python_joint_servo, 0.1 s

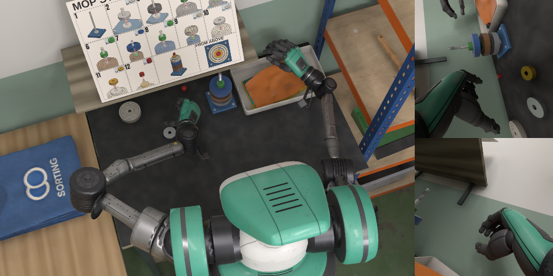R joints 46 5 5 46 115 -58 -104, 710 -119 134, 62 71 -34, 27 21 94, 20, tips 15 29 124, 21 64 125, 4 65 125, -12 64 122, -28 67 109. L joints 98 58 -113 123 12 -62 32, 548 209 116, 56 55 -61, -71 71 -1, 67, tips 15 9 124, 15 -103 125, 7 -43 74, -10 -40 66, -21 -39 59. Torso joints 248. Base. Camera -278 143 1709, 41 -1 -91, -12 -99 -4
right.servo_j([0.805, 0.089, 0.085, 0.795, 2.005, -1.005, -1.815])
right.gripper.move(0.020)
right.move_thumb(0.015, 0.029, 0.124)
right.move_index(0.021, 0.064, 0.125)
right.move_middle(0.004, 0.065, 0.125)
right.move_ring(-0.012, 0.064, 0.122)
right.move_little(-0.028, 0.067, 0.109)
left.servo_j([1.709, 1.012, -1.969, 2.147, 0.205, -1.085, 0.564])
left.gripper.move(0.067)
left.move_thumb(0.015, 0.009, 0.124)
left.move_index(0.015, -0.103, 0.125)
left.move_middle(0.007, -0.043, 0.074)
left.move_ring(-0.010, -0.040, 0.066)
left.move_little(-0.021, -0.039, 0.059)
torso.move(0.248)
base.move(0.000, 0.000, 0.000)

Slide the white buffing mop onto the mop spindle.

right.move_thumb(0.015, 0.029, 0.125)
right.move_ring(-0.012, 0.065, 0.122)
left.servo_j([1.686, 1.069, -1.971, 2.113, 0.185, -1.022, 0.563])
